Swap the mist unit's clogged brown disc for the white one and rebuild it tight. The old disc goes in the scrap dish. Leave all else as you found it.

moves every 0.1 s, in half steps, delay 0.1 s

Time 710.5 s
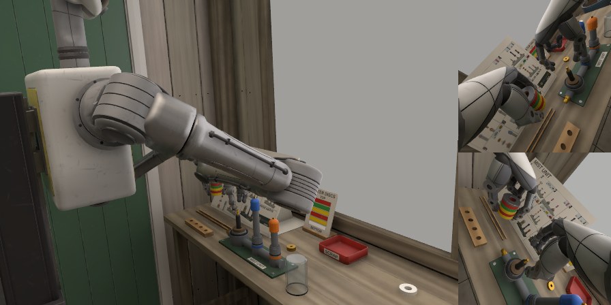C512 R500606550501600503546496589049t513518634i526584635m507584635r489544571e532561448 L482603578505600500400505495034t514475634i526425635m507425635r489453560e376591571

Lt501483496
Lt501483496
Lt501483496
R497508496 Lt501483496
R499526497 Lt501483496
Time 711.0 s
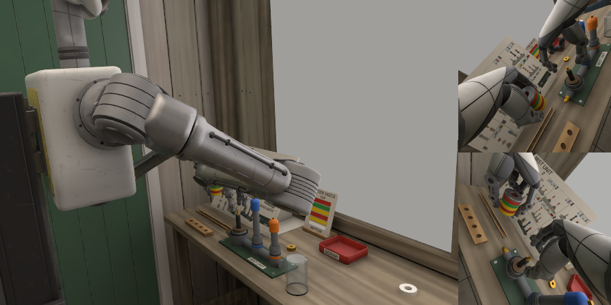C512 R500607550502600503546497589049t513518634i526584635m507584635r489544571e532562448 L482603579505600500400505495034t514475634i526425635m507425635r489453560e376591571

R499542497 Lt501483496
R499552497 Lt501483496
R499556497 Lt500483496
R499552497e488520493 Lt500483496
R499542497 Lt500483496
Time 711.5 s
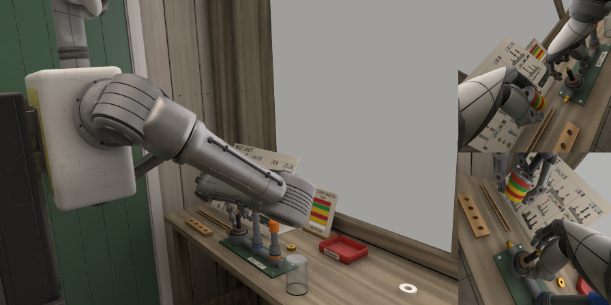C512 R500620550502600502546497589049t513518634i526584635m507584635r489544571e528568447 L482603579505600500400505495034t514475634i526425635m507425635r489453560e376591571

R499528497 Lt500483496
R499518497 Lt500483496
Lt500483496
Lt500483496
Lt500483496
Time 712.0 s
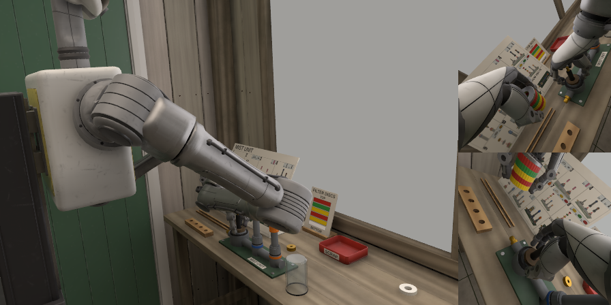C512 R500626550502600503546497589049t513518634i526584635m507584635r489544571e526570446 L482603579505600500400505495034t514475634i526425635m507425635r489453560e376591571

Lt500483496
Lt500483496
Lt500483496
R501498498 Lt500483496
Lt500483496
Lt500483496
Lt500483496
Lt500483496
Rt500501500i500499500m500498500 Lt500483496
Rt501505500i500495500m500495500 Lt500483496
Rt501508500i500492500m500492500 Lt500483496
Rt502510500i500490500m500495500 Lt500483496
Rt500499500i500495500m500495500 Lt500483496
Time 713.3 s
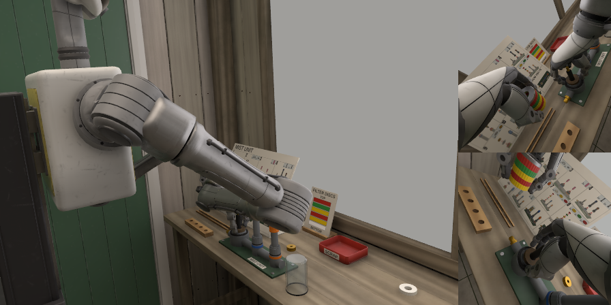C512 R500626550502600503546497589041t514522634i526579635m507579635r489544571e526570446 L482603578505600500400505495034t514475634i526425635m507425635r489453560e376591571

Rt500499500i499500500m500499500 Lt500483496
Rt500506499i499498499m500496499r500500499 Lt500483496
Rt501514498i499496499m500495498r500500497 Lt500483496
Rt501515497i500494499 Lt500483496
Rt501511498i500495499m500496499r500500497 Lt500483496
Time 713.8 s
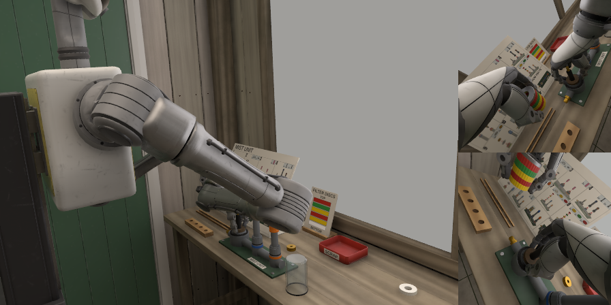C512 R500626550502600503546497589036t514523634i525575635m507576635r489544570e526570446 L482603579505600500400505495034t514475634i526425635m507425635r489453560e376591571

Rt500510498r500500497 Lt500483496
Rt500510498r500500497 Lt500483496
Rt500510498r500500497 Lt500483496
R499496497 Lt500483496
R499488497t501510498r500501497 Lt500483496
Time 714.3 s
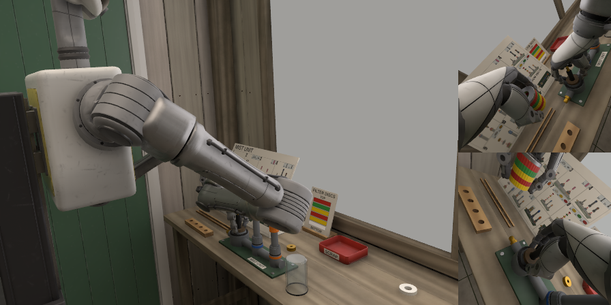C512 R500626550502600503546497589035t514524634i526575635m507576635r489544566e526570446 L482603578505600500400505495034t514475634i526425635m507425635r489453560e376591571

R499476497 Lt500483496
R499460497 Lt500483496
R499448497t501510498r500501498e517474507 Lt500483496
R499438497t501511498m500495498e519468510 Lt500483496
R501430498t501510498r500501498e521466511 Lt500483496
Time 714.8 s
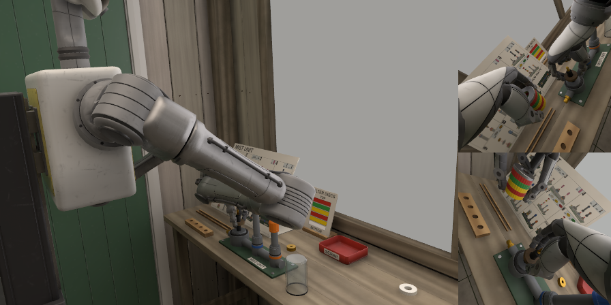C512 R500619550502600503546497589035t514524634i526575635m507576635r489545562e529567446 L482603579505600500400505495034t514475634i526425635m507425635r489453560e376591571

R501430498t501511498i499494499r500501499e518468512 Lt500483496
R502434496t501513497m500494498e518466512 Lt500483496
R516442500500498500500t501511498m500495499 Lt500483496
R535454503500494500500t501510498i499495499m500496499 Lt500483496
R562462504500488500500t501509499 Lt500483496
